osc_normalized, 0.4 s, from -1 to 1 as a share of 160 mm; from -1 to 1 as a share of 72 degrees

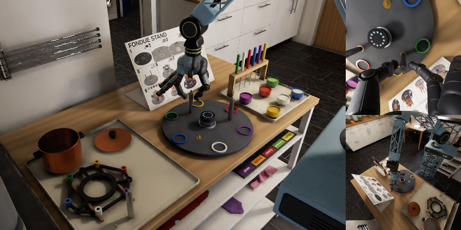R 703 -176 110, 1 0 -100, 85 53 1, 25, tips 0 -25 176, 30 123 159, 0 23 178, -30 125 157. Camera 71 637 727, 55 -61 -57, -74 -67 0

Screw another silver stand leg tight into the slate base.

[-0.007, -0.004, 0.001, -0.002, -0.001, 0.577, 0.67, 0.000, 0.000, 0.000, 0.000, 0.000, 0.000, 0.000, 0.000, 0.000, 0.000, 0.000, 0.000]
